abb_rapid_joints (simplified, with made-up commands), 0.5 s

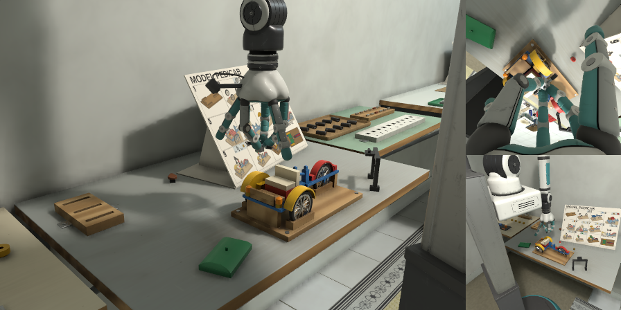R joints -27 56 128 -2 -4 102, 347 149 151, -1 0 -100, 29 -96 0, 7, tips 0 -12 145, 96 -32 142, 7 10 146, -7 9 145, -100 -33 140. Torso joints 976. Base. Camera -358 525 388, 87 -38 -31, -41 -91 0
MoveAbsJ [-27.1,55.8,128.4,-2.0,-3.9,102.4], v10, fine, tool0;
g_MoveTo 7.3;
Set_thumb [0.0,-11.6,145.3];
Set_index [96.1,-31.5,142.3];
Set_middle [6.7,10.4,145.9];
Set_ring [-6.8,8.6,145.3];
Set_little [-100.1,-32.7,139.9];
Set_torso [976.0];
Set_base [0.0,0.0,0.0];

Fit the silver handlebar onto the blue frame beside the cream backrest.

MoveAbsJ [-19.9,58.6,134.4,4.7,-12.2,90.6], v150, fine, tool0;
g_MoveTo 12.0;
Set_thumb [0.0,15.0,124.5];
Set_index [94.9,-31.0,142.6];
Set_middle [-6.1,-12.5,127.0];
Set_ring [4.1,-12.3,128.6];
Set_little [-99.5,-32.2,140.4];
Set_base [-0.1,0.0,0.0];
